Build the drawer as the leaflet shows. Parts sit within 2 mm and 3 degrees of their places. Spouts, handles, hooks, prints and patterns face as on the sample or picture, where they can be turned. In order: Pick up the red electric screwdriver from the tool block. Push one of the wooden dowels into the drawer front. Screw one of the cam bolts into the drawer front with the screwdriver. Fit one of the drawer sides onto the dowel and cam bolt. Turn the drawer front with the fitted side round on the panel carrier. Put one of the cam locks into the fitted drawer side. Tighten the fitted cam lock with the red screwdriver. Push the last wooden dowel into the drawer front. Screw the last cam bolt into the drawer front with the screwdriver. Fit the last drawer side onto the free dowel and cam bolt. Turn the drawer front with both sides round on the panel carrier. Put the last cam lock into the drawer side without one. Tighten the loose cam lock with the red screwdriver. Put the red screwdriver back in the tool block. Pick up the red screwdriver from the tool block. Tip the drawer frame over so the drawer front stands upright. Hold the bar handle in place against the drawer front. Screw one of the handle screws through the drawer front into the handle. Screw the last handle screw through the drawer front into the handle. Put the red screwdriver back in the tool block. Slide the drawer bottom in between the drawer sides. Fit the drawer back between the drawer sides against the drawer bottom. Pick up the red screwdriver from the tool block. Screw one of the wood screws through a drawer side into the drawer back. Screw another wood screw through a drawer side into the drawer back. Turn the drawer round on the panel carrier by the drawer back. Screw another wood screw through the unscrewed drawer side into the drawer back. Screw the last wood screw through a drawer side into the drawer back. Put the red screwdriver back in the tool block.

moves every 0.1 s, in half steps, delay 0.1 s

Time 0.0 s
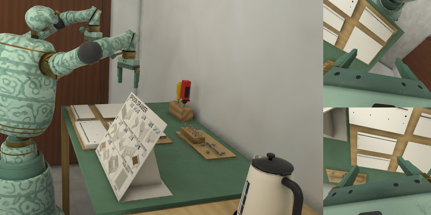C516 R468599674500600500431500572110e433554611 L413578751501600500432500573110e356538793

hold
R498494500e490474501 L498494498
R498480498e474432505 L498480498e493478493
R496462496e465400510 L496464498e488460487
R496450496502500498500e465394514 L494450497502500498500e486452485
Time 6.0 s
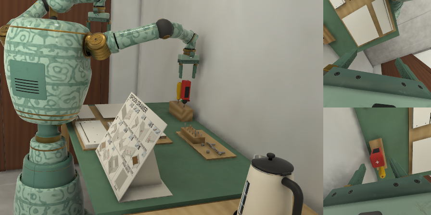C516 R545600746500600500405499468068e507531687 L417554770501600500404501529110e346513770

hold
hold
R498518499502498501500
R498540499
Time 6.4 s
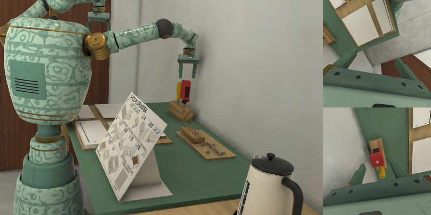C516 R545600746500600500405500468068e506531687 L417554770501600500404501529110e346513770

R498556499502498501500
R497564501
R497566501504498502500
R497562501
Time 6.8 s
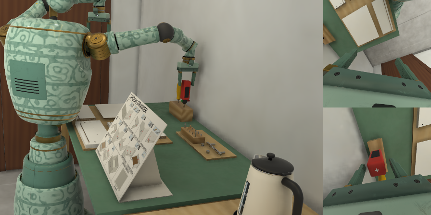C516 R544615746498600501406499467068e508537688 L417554770501600500404501529110e346513770

R498548499
R498536499502500501500
R498518499
hold
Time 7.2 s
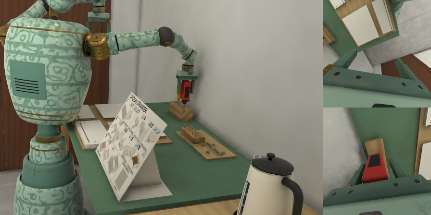C516 R544623746498600502406498466068e508540689 L417554770501600500404501529110e346513770

hold
R500498500500500500460
R500500500500500500460
R498500499500500500460
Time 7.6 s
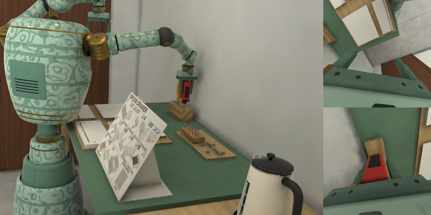C516 R544623747498600502406499466042e508541689 L417554770501600500404501529110e346513770

R498500499500500500490
R498500499500500500490
R498500499500500500490
hold
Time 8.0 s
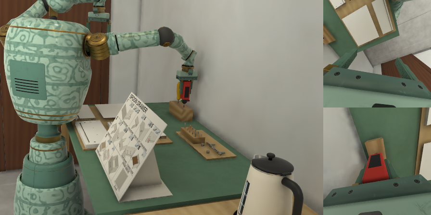C516 R544623747498600502406499466042e509541689 L417554770501600500404501529110e346513770

hold
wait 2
R499478497
R499456497
R501434498
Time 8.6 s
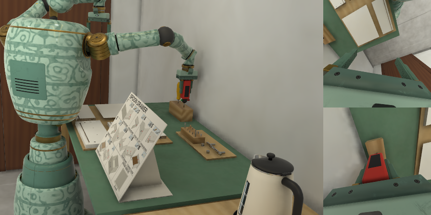C516 R544621746498600503406499466042e509540689 L418554770501600500404501529110e346513770

R501420498
R499406497
R497398497501500498500
R493392495504500495500
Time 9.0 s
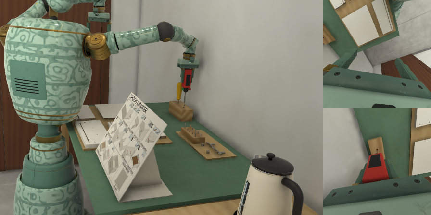C516 R545601746499600503406500466042e507532684 L418554770501600500404501529110e346513770

R492390492506500492500
R493386491508502486500
R497386492510502482500
R499388493511502481500
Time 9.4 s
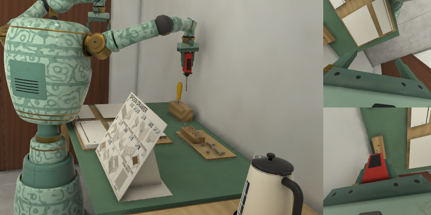C516 R544578744508599509406511467042e505525675 L417554770501600500404501529110e346513770

R501390494511502479500
R501402492511502481500
R499416491508502486500
R499436493506500492500
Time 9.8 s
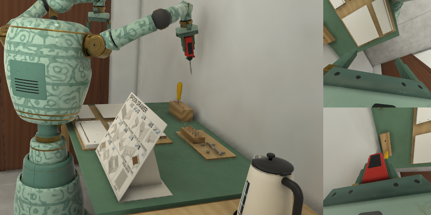C516 R544559742520597516408524470042e502520670 L417554770501600500404501529110e346513770

R499454497504500495500
R499476497502500496500
R498490499
hold
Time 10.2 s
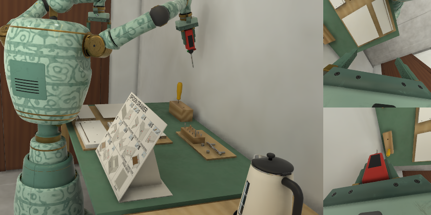C516 R544551742524595518409528471042e500516669 L417554770501600500404501529110e346513770

hold
B500500498
B499499490
B498499479
B497498467
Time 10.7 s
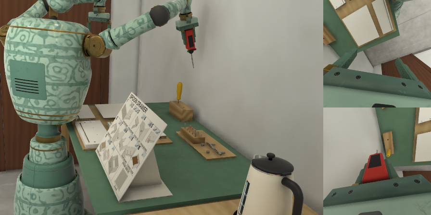C516 R544551740524596517408528472042e500516667 L418554770501600500405501530110e347513770

B496497456
B495496448
B495496440
B494495433
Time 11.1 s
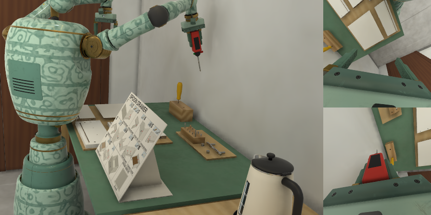C516 R551552716526596514406528483042e498516649 L430554761501600500409501542110e359513770

B494495427
B493495424
B493495421
B493495421
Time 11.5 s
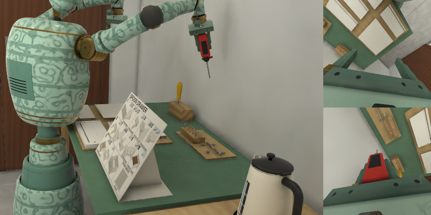C516 R557552673528596508404528504042e490516620 L447554743501600500420501560110e380513767

B493495421
B493495425
B494495430
B494495436
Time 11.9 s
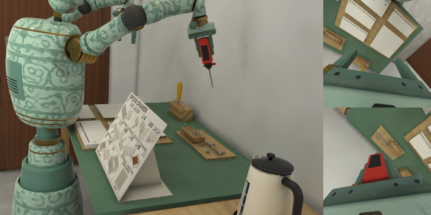C516 R551552626530596502408528526042e474516590 L461554720501600500436501577110e402513759

B495496443
B496497452
B497497461
B497498472
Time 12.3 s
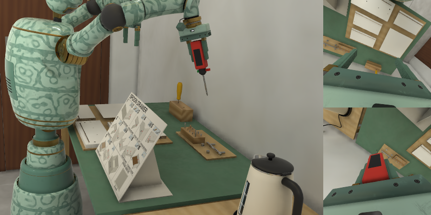C516 R540552593529596497413528542042e458516570 L468554701501600500451501587110e416513750

B498499484
B500500493
B501499492
B501498483
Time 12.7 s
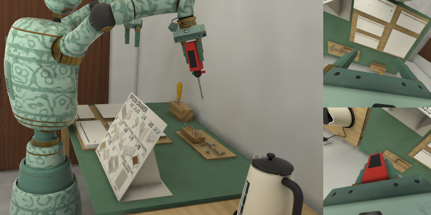C516 R535551582529595495416528547042e452516564 L469554694501600500456501590110e421513746

B502497471
B503497460
B504496450
B505495442
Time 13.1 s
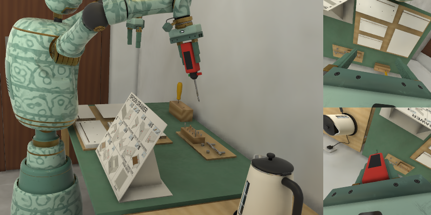C516 R529552569529596492420528553042e445516558 L472554686501600499463501593110e428513741

B505494435
B505494428
B506493425
B506493421
